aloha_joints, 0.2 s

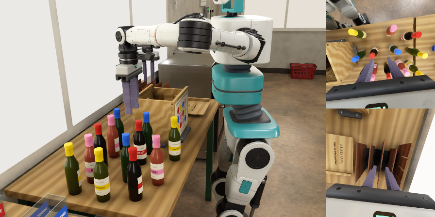R joints 111 67 -124 83 -80 77 -62, 469 -476 174, 0 0 -100, 97 -26 0, 32. L joints 110 52 -108 103 -78 86 -147, 458 262 253, 0 -1 -100, 26 97 -1, 50. Torso joints 397. Base. Camera 284 1287 614, 6 -94 -34, -100 -5 -3
[1.927, 0.909, -1.878, 1.793, -1.358, 1.500, -2.559, 0.39, 1.939, 1.176, -2.167, 1.457, -1.397, 1.337, -1.088, 0.25, 0.397, 0.000, 0.000, 0.000]

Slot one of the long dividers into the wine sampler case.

[1.927, 0.908, -1.878, 1.792, -1.358, 1.500, -2.559, 0.39, 1.910, 1.173, -2.170, 1.450, -1.400, 1.308, -1.092, 0.15, 0.397, 0.000, 0.000, 0.000]
